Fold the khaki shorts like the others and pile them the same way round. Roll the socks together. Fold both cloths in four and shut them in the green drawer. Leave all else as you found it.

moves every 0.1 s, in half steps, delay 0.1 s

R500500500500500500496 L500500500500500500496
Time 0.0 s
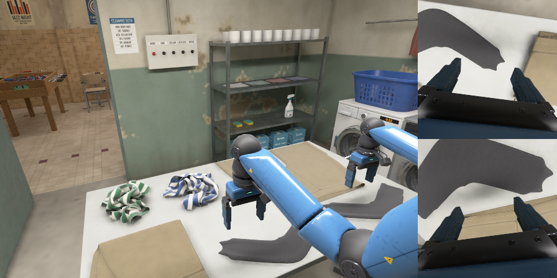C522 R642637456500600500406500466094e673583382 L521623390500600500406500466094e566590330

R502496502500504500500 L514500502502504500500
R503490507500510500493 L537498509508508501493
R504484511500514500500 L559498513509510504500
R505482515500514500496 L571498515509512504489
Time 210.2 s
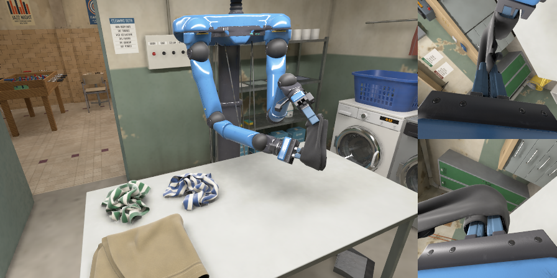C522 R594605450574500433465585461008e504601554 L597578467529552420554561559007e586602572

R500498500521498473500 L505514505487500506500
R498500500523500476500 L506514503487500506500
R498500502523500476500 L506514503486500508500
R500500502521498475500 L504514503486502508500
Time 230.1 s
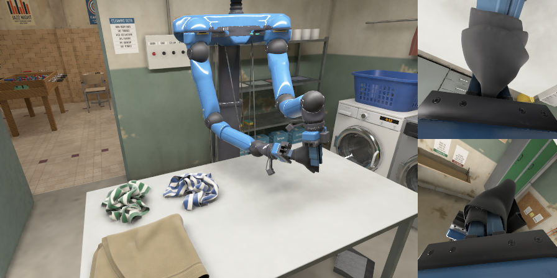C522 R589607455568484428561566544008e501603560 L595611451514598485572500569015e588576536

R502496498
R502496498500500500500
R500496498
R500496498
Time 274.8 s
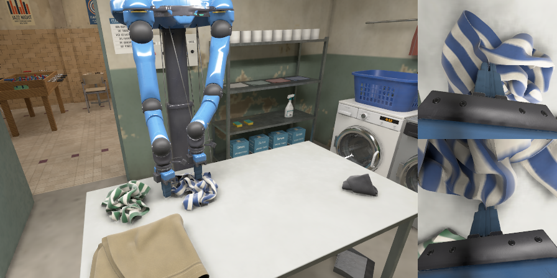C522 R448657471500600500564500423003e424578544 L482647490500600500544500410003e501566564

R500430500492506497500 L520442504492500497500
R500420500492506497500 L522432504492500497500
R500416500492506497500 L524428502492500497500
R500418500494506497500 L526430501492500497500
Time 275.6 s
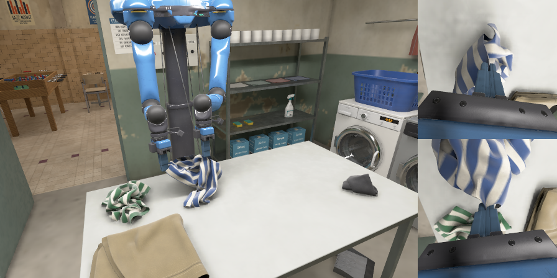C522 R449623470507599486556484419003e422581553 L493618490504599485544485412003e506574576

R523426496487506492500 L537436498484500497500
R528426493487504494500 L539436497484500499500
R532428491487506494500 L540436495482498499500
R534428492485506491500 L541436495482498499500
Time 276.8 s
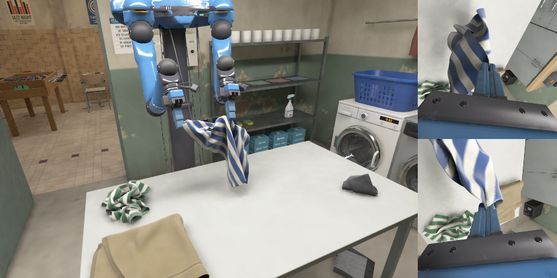C522 R471575465520587455541451423003e430578545 L520575487508586450545452425003e514575579

R550428484489504494500 L557430488488498498500
R550430482489504494500 L557430488486498498500
R548436484489502492500 L555434487487500496500
R543442485489502492500 L549442488489500496500
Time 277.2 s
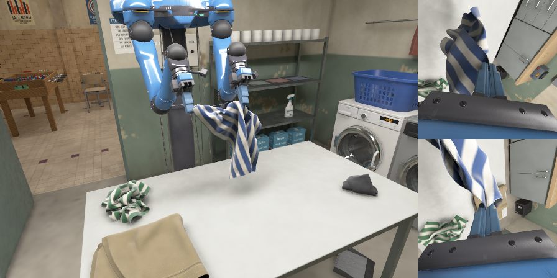C522 R482560461523582448536443426003e439573536 L533559484510581442544444430003e520572572

R535452488489504492500 L541452489488498498500
R526462490491502492500 L530462491488500498500
R513478494 L515478497492500499500
R504494499498500500500
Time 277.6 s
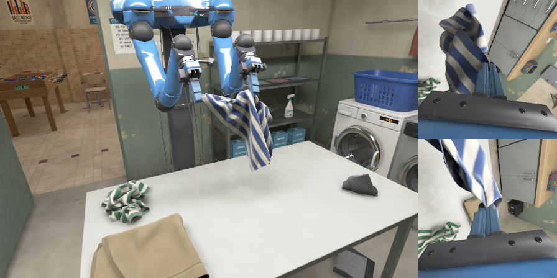C522 R489550458527577442531436430003e445569532 L541550482511575435543438435003e524569568

R500500502
hold
hold
hold
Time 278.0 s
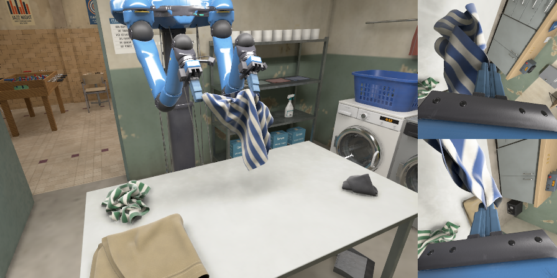C522 R489550459526577441531436430003e445568532 L541549482511575435543437435003e525569568

hold
hold
hold
hold
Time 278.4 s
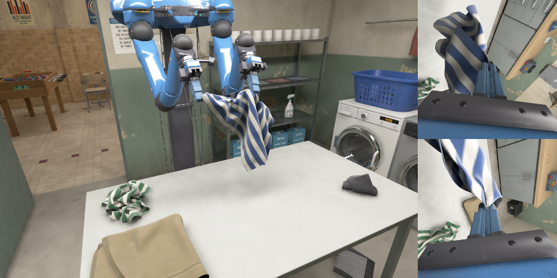C522 R489550459526577441531436430003e445568532 L541550482511575435543437435003e525569568

hold
hold
hold
hold
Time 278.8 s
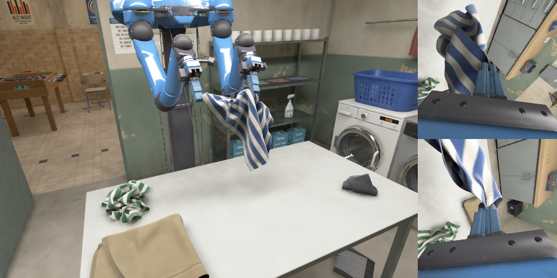C522 R489550459526577441531436430003e445568532 L541550482511575435543437435003e525569568

hold
hold
hold
hold
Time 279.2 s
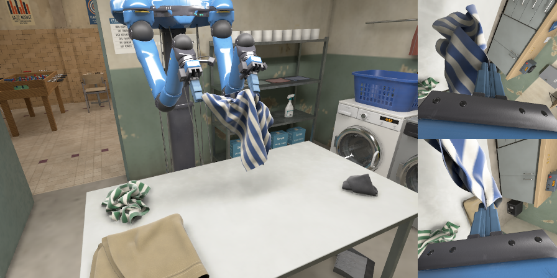C522 R489550459526577441531436430003e445568532 L541550482511575435543437435003e525569568

hold
R500508498502502500500 L506508499
R501518494 L514518500502500502500
R503526492504500503500 L518526499503502505500
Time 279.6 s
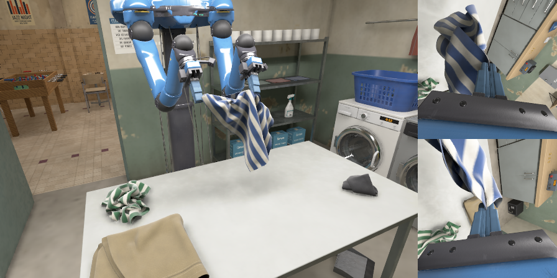C522 R489551458526577442531436429003e445568532 L542551482511575435544438435003e525569568

R506530491 L521528498503502505500
R506530491504500501500 L522530500503500505500
R503528492504500501500 L520530500
R501522494504500501500 L516522501502502502500
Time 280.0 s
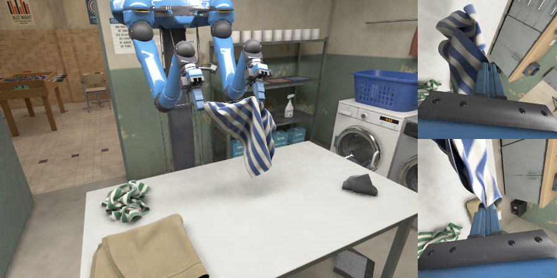C522 R490558456525579444532439427003e444569533 L547558481508577437545441433003e527570570

R501516496504500501500 L512516500503502505500
R500510498 L506508501
L502502500
hold
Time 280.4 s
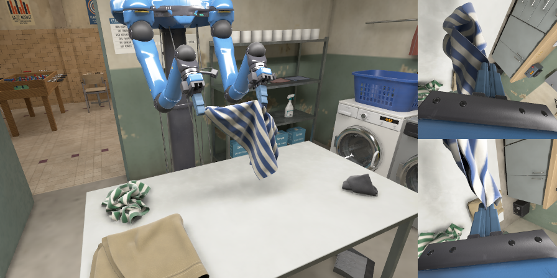C522 R491561455524581446532441426003e443570533 L549561481506578438546443432003e528571572

hold
hold
R500498500
hold
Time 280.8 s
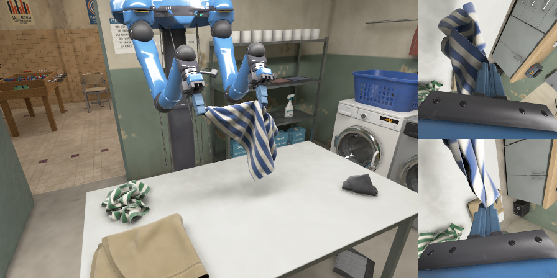C522 R491561455524581446532441426003e443570533 L549561481506578438546443432003e528571572

R500496500
hold
hold
hold
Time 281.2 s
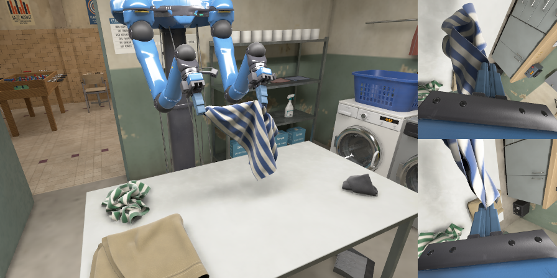C522 R491561455524581446532441426003e443569533 L549561481506578438546443432003e528571572

hold
hold
hold
hold
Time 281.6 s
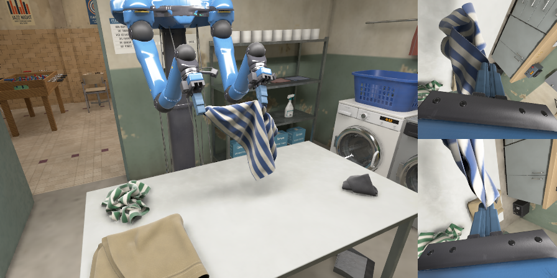C522 R491561455524581446532441426003e443569533 L549561481506578438546443432003e528571572

hold
hold
hold
hold
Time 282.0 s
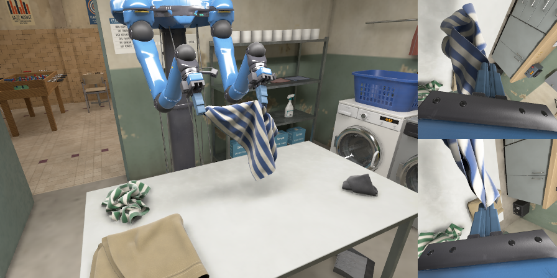C522 R491561455524581446532441426003e443569533 L549561481506578438546443432003e528571572

hold
hold
hold
hold
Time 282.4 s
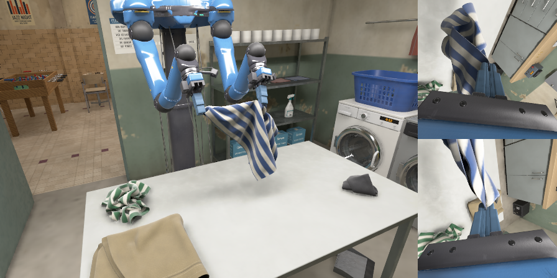C522 R491561455524581446532441426003e443569533 L549561481506578438546443432003e528571572

hold
hold
hold
hold
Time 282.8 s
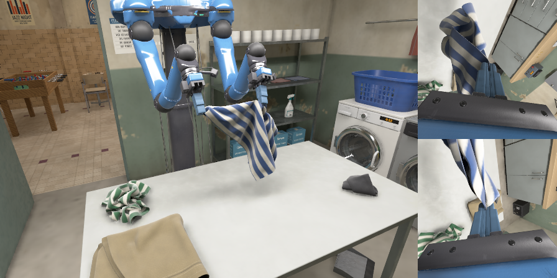C522 R491561455524581446532441426003e443569533 L549561481506578438546443432003e528571572

hold
hold
hold
R500502498 L504500501498500502500
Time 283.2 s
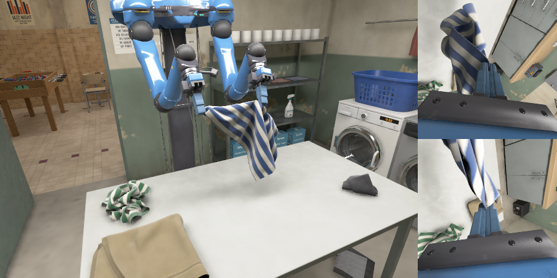C522 R491561455524581446532441426003e443569533 L549561481506578438546443432003e528571572

R501504496 L508502499497500506500
R501504494 L512506500497500506500
R503506494 L514506500497500506500
R501506494 L516506501497500506500
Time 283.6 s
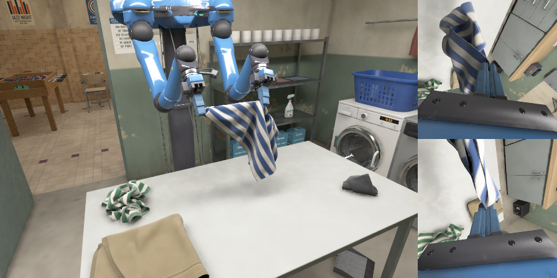C522 R491562454524581446532441426003e443569533 L551562481503577437548443433003e529571573

R501506494 L514506500497500506500
R499504496 L512504500497500506500
R499502496500500502500 L510502500497498506500
L506502501
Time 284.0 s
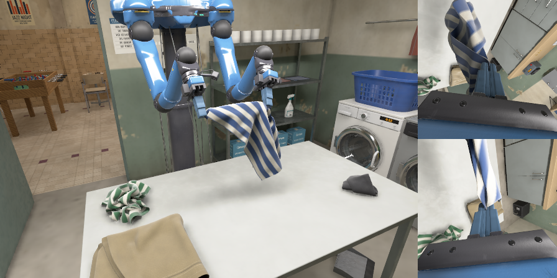C522 R492563453525581446532441426003e443569533 L554563481499576435550444434003e531571574

R496500497
L504500503500500500500
L504498503
hold
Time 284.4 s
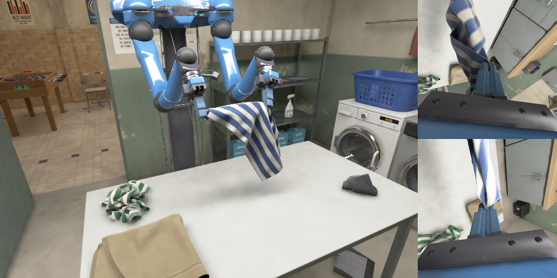C522 R492563453524581446533441426003e443569533 L554563481498576435551445434003e532571574

hold
hold
hold
hold
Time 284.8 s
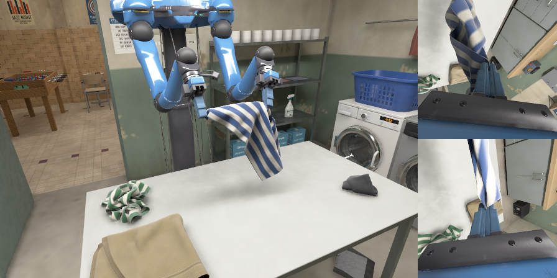C522 R492563453524581446533441426003e443569533 L554563481498576435551445434003e532571574

hold
hold
hold
hold
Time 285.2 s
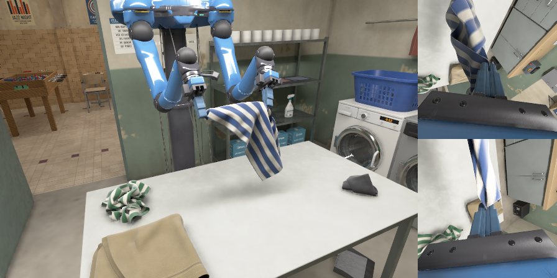C522 R492563453524581446533441426003e443569533 L554563481498576435551445434003e532571574

hold
hold
hold
hold
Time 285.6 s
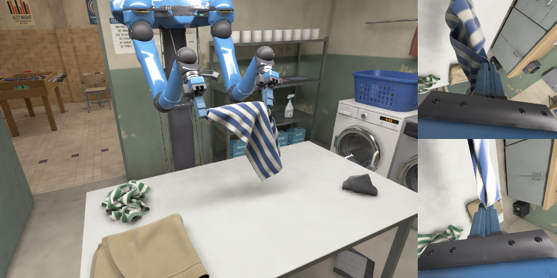C522 R492563453524581446533441426003e443569533 L554563481498576435551445434003e532571574

hold
hold
R499502494505512495500 L505500495502500500500
R502502488512522490500 L508502487506500501500
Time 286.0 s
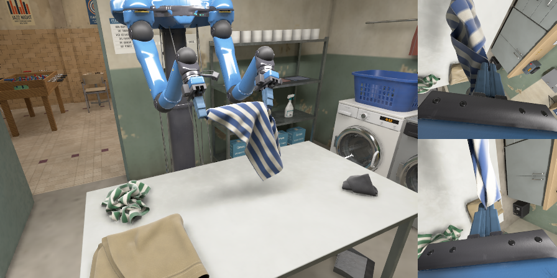C522 R492563452524581447532441425003e443569533 L554563480498576435551445434003e532571574

R503502482514526490500 L509504481506500501500
R506506479514528490500 L510504479506500501500
R506506477514528490500 L510504477506502501500
R508504477512526488500 L510504475506502501500
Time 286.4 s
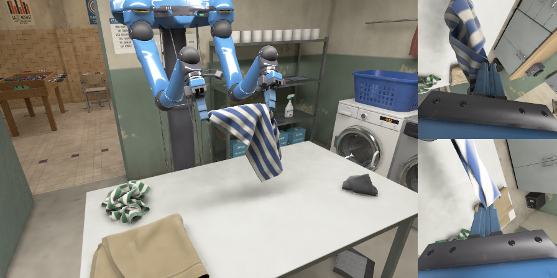C522 R494565449521585451511448415003e446566529 L556564476496579438551449431003e534569570

R508504477512526488500 L513504474504500503500
R508504477512526488500 L510504475504500503500
R510504477512526490500 L510504475504502501500
R510504477512528490500 L510504475506502501500
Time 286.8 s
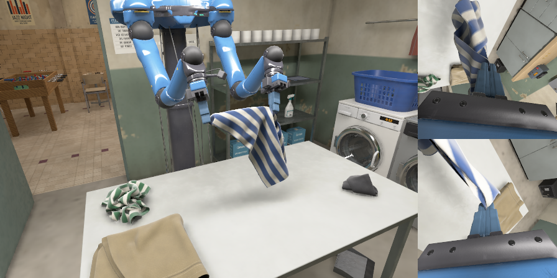C522 R496566443520587455490457410003e448562524 L558566470493581441551452429003e536565565

R510504477512528490500 L511502473
R510504477512528490500 L511504473504500501500
R510504475510528490500 L513504474504502501500
R510504475510528490500 L513504474
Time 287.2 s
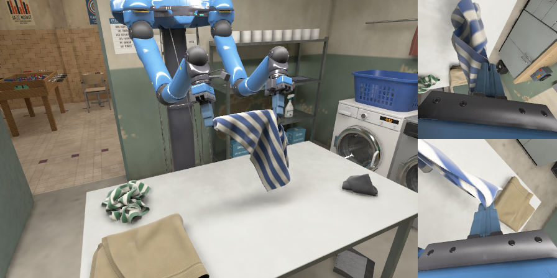C522 R499567438517590460468467411003e451557519 L560567464492583444551455426003e538561560

R510504479510528492500 L510504475502500500500
R507502481510528492500 L510502479504500501500
R507502485510528490500 L507502483504500501500
R504502489510526490500 L506502487504500503500
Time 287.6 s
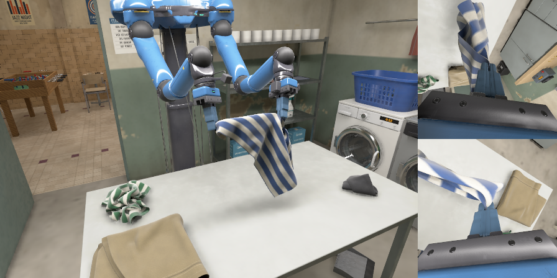C522 R501568434516592464448476418003e453552515 L562568459490584446550457425003e540556556

R501500494507516495500
R498498498502506498500 L502498500
hold
hold
